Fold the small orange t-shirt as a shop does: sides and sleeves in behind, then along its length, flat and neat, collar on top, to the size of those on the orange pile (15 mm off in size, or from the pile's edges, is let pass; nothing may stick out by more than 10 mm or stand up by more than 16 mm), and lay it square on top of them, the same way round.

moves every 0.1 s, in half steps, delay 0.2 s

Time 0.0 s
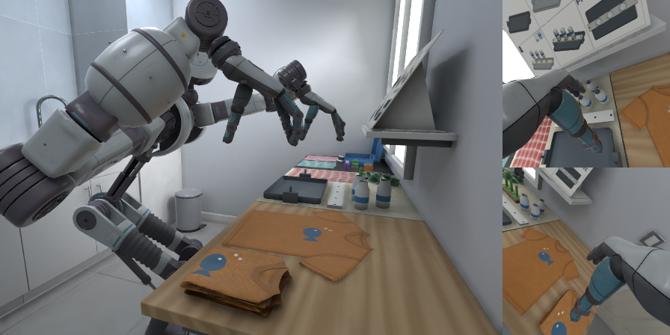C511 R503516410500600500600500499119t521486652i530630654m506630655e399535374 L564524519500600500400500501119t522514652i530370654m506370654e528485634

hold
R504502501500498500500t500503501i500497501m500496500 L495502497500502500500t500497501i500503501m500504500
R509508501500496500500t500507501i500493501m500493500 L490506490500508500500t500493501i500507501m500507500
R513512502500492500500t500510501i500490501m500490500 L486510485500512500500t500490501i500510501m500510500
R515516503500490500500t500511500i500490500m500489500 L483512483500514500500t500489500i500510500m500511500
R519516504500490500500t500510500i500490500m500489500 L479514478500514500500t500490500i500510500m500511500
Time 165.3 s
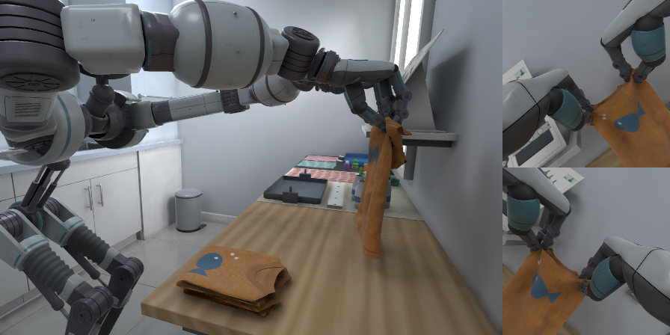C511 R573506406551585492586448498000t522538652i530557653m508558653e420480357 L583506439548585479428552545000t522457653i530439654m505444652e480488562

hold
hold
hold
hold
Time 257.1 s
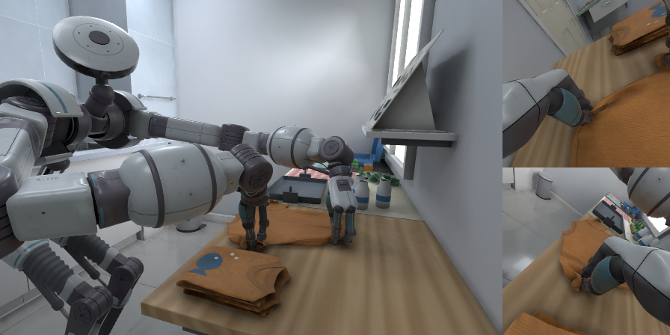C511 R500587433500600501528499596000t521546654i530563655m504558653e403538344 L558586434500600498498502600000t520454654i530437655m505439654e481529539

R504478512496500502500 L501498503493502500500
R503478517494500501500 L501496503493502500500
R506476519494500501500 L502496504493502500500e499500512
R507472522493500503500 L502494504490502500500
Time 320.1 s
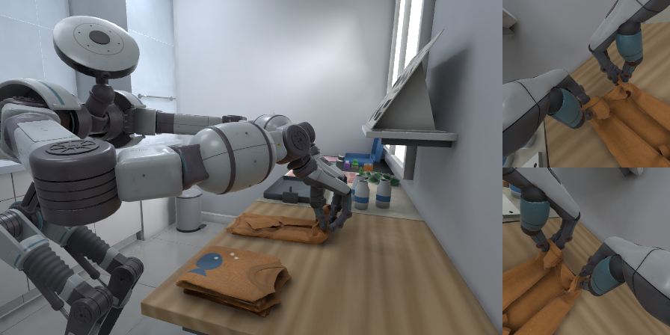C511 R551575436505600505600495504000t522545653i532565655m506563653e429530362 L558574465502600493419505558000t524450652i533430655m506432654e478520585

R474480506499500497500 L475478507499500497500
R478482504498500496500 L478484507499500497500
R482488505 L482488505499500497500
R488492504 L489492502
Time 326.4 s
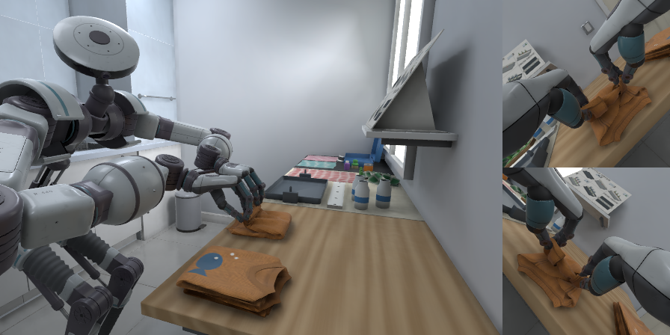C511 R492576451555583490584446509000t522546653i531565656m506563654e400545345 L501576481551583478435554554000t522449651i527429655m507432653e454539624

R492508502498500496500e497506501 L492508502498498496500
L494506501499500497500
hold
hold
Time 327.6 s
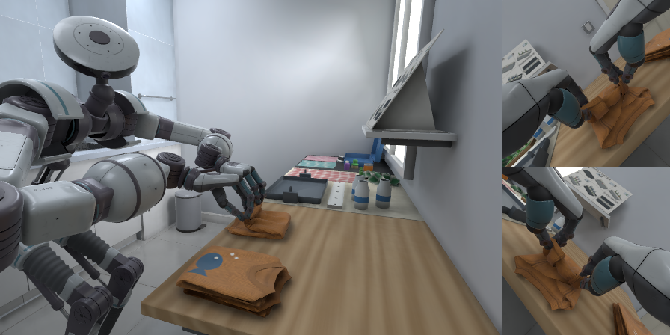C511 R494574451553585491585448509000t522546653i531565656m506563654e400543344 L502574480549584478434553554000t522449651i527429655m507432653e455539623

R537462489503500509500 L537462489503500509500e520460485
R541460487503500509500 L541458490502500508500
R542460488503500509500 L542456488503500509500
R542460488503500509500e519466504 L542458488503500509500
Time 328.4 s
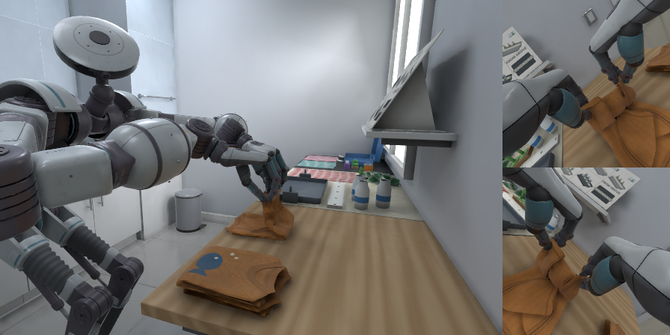C511 R510559446539592495592461507000t522546653i531565656m506563654e408530345 L519558476536592482427539556000t522449651i527429655m507432653e463522616

R540474488502500508500 L538474490502500508500
R536478491503500507500 L537478492503500507500
R531480490503500507500 L533482491503500507500
R526484491 L526484494501500506500
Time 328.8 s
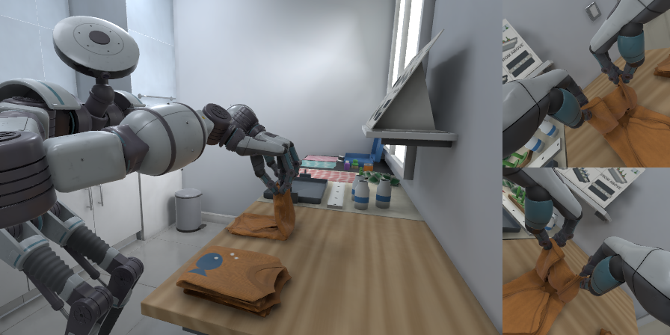C511 R519553444533594497594467506000t522546653i531565656m506563654e412525347 L527552473529594484424533557000t522449652i527429655m507432653e467515612

R519488494502500504500 L519486494501500503500
R511494498 L509494497501500503500
hold
L502500501
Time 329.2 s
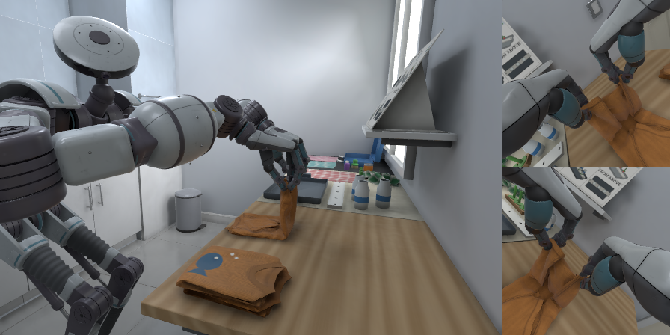C511 R523550443529596498596471505000t522546653i531565656m506563654e415524349 L532549472526595485423530557000t522449652i527429655m507432653e469513608

hold
hold
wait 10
R494504501498500499500 L494506501499500497500
R488510504499500497500 L488510504
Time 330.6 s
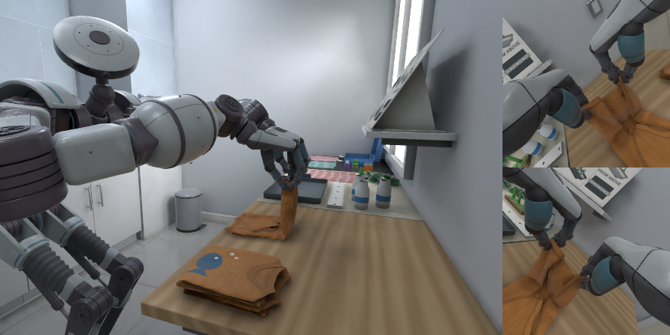C511 R524550443529596498595471505000t522546653i531565656m506563654e415523349 L532549472525596485423529557000t522449652i527429655m507432653e469513608

R482516505498500496500 L484516506499500494500e493506514
R481518506499500494500 L482516505499500494500
R478520507497500493500e485508490 L478520507499500494500
R475524505497500493500 L475524507497500493500
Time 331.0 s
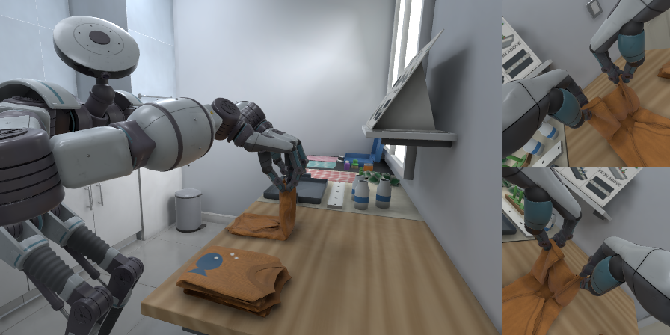C511 R522551443531595498595469505000t522546653i531565656m506563654e414525348 L530551473528595485424531557000t522449652i527429655m507432653e468514609

R471526507497500493500 L473526508498500492500
R470530508497500493500 L470530508498500492500
R470530508497498491500 L468530507497500491500
R467532509497498491500 L467532509497500491500
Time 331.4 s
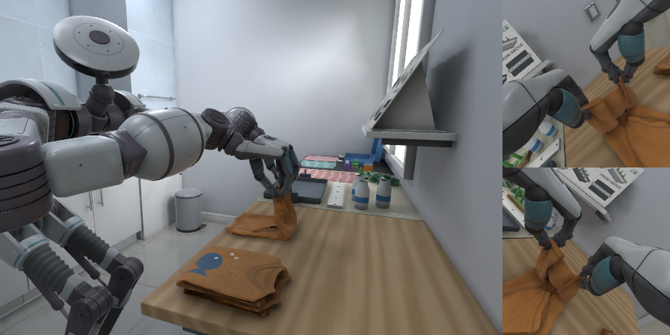C511 R516556444536593496593464506000t522546653i531565656m506563654e411527347 L525556474532593484426536557000t522449652i527429655m507432653e466518612

R466532511497500491500 L466532511498500492500
R467534509497500491500e486520495 L466532511498500492500e484526516
R467534509497500491500e486518495 L466534511497498491500e484528516
R467534509496500492500 L467534509497498491500
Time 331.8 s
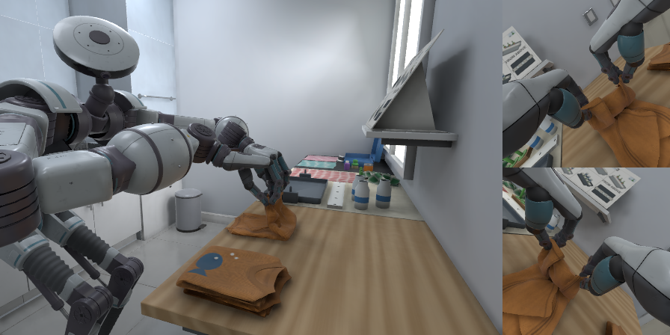C511 R510562446543590495590458507000t522546653i531565656m506563654e407533345 L518562476539590482428542556000t522449651i527429655m507432653e463525616

R467534509497500491500 L468534507497500491500
R470534508497500491500 L471532507497500491500
R474530506497500491500 L474530509498500489500
R477528506497500491500 L477528509498500489500
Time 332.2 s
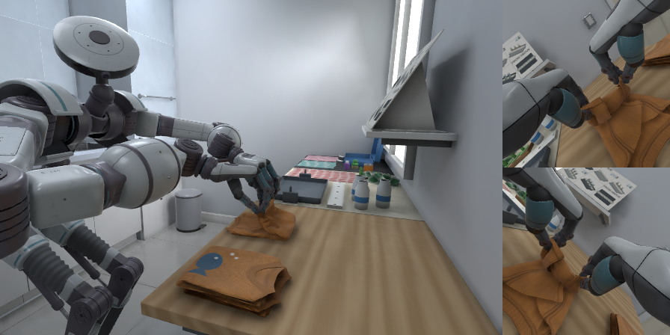C511 R503569448549587493587452508000t522546653i531565656m506563654e404538345 L512569477545587480431548554000t522449651i527429655m507432653e460532619

R479528505496500492500 L481526506498500492500
R482524505497500493500 L483524503497500493500
R488520504499500494500e494510501 L488520504499500494500e491516506
R491516503499500494500 L491518503499500494500e493512503
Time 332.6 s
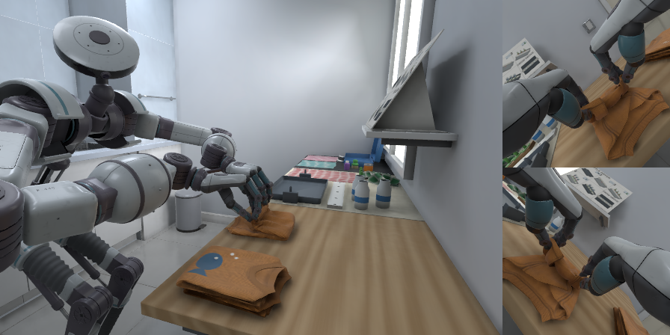C511 R498575450555583491584446509000t522546653i531565656m506563654e401544345 L507575479551583478435554553000t522449651i527429655m507432653e456539622

R494508501 L494508501
L497504501
hold
hold
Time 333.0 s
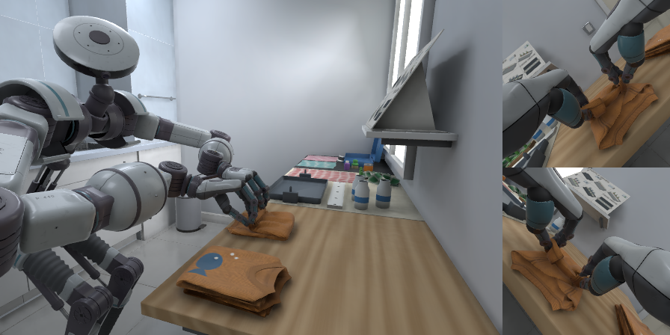C511 R496578450558581490582443510000t522546653i531565656m506563654e400546345 L505578479554581477437557553000t522449651i527429655m507432653e454542623

hold
R500500500
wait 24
R497500501 L497500501
R493502503 L496500502
R491502503 L492500504
R489500502 L491502503
R489500502 L491502503
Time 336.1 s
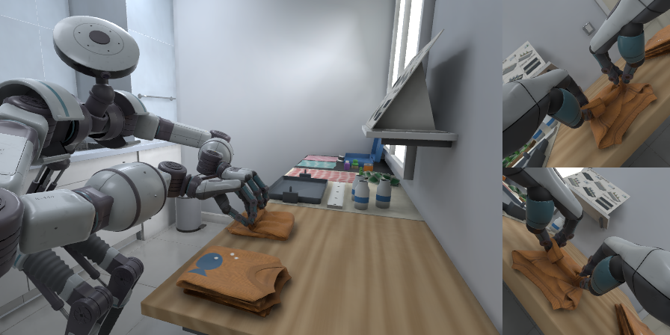C511 R496578450558581490582443510000t522546653i531565656m506563654e399546345 L504578480554581477437557553000t522449651i527429655m507432653e454542623

R492500502 L493500503
hold
hold
R500502500
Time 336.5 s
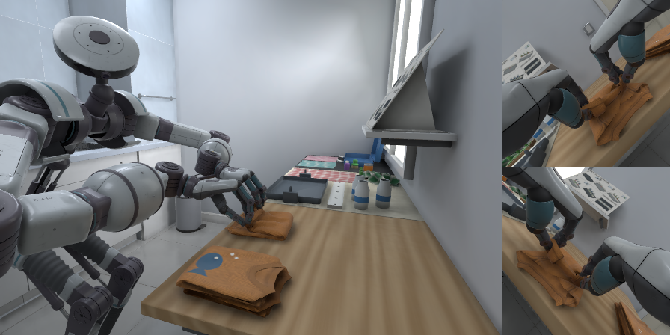C511 R494578451558581490582443510000t522546653i531565656m506563654e399546345 L502578480554581477437557553000t522449651i527429655m507432653e453543623

hold
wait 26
R501498498501500506500 L503500499501500506500
R503498499502500511500t503526489i498482492m500496497 L503498499504500512500t502481491i502517493m500505497
R503496499504500515500t501504497i498503499m500511500 L503496499504500515500t500501499i502500498m499492500
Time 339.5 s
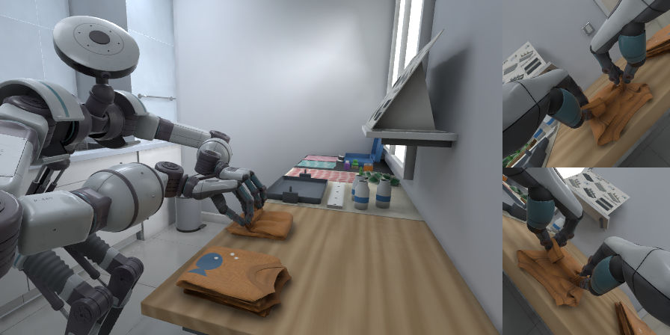C511 R493579451557581490582443510000t522546653i531565656m506563654e399547345 L502578480554581477437557553000t522449651i527429655m507432653e453542623

R503496499504500515500t500485500i498518500m500522501 L503498499504500515500t499519502i502486500m499485501
R504496498505500513500t500480500i499522499m500519500 L504496498504500512500t498524502i500482500m500483501e512474494
R504496498505500513500t500478501i499522498m500517501 L504496498505500513500t499523502i500483501m500485501
R504496498504500515500t500490500i500510499m500508500 L504496498504500515500t500510500i500493500m500492500
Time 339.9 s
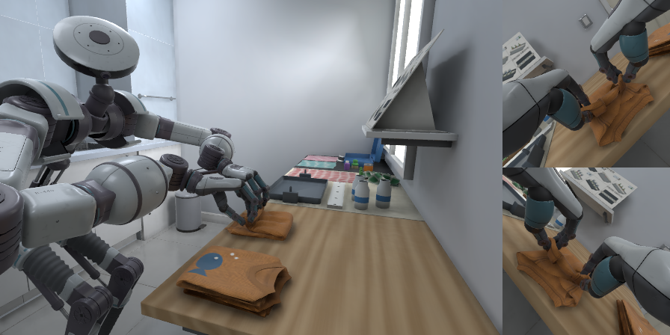C511 R494578451549587492587452508015t522541652i530575655m506578654e400544345 L503578480545587480431548554016t522458652i530422654m506422654e455539623

R504498501504500515500t500498500i499502500m500504501 L504498498504500515500t500502500i500499500m500497500
R506498499504500515500e510480500 L506498499504500515500
R506496499504500515500 L504498498504500515500
R506496499506500516500i500499500 L506496499505500518500
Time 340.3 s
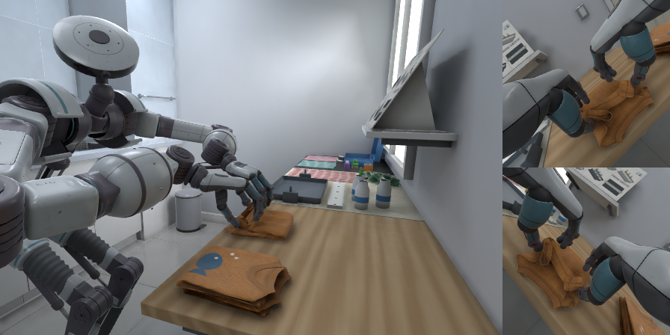C511 R494578451539592495592461507042t522527653i530590654m506589654e402541345 L503578480536592483427539556042t521473653i530411655m506411654e458534621

R506498499506500516500 L507496497505500518500
R508496496505500518500 L508498498505500518500
R507498497505500518500 L507498497505500518500e514472487
R508498498505500518500 L506498499505500518500
